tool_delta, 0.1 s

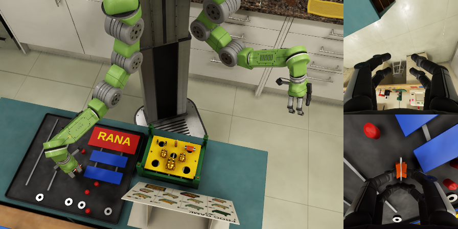R -449 1341 496, 0 100 0, 74 0 -68, 5, tips 19 -10 146, 18 11 146, -18 5 143, -18 -6 144. L 538 1106 690, 32 90 -29, 59 5 81, 43, tips 18 30 146, 18 -29 146, -18 -30 146, -18 29 146. Base. Camera 1363, 0 86 51, 100 0 0

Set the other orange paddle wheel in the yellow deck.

R507504475500500502495t500511495i500481491m500489495r500512494 L500500500500500500499t500499500i500500500m500500500r500500500 B500500500
